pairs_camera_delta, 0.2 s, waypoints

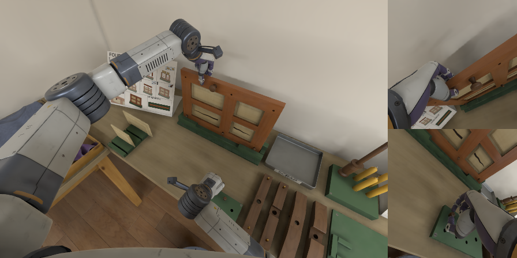R 61 243 677, 9 60 80, 55 -69 46, 7, tips 17 30 107, 18 60 109, 7 45 63, -10 43 56, -22 41 51. L 44 -200 674, 0 64 77, -56 64 -53, 19, tips 13 -31 125, 21 -65 128, 3 -65 128, -10 -40 66, -22 -39 59. Base. Head 4 50. Camera 697, 0 -64 -77

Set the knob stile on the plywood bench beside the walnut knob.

R: position x=+0 y=-9 z=-10 grip=+8 thumb thumb_x=-1 thumb_y=-5 thumb_z=+0 index index_x=-1 index_y=+8 index_z=-1 middle middle_x=+0 middle_y=-2 middle_z=+7 ring ring_x=+0 ring_y=-3 ring_z=+5 little little_x=+0 little_y=-3 little_z=+4 | L: position x=+0 y=+0 z=+0 rotation rx=-0.1 ry=-0.1 rz=-0.1 grip=-15 thumb thumb_x=+3 thumb_y=-22 thumb_z=-7 index index_x=+0 index_y=+9 index_z=-2 middle middle_x=+1 middle_y=+11 middle_z=-4 ring ring_x=+0 ring_y=+0 ring_z=-1 little little_x=+0 little_y=+0 little_z=+0 | base forward=+0 left=+0 turn_left=+0.0
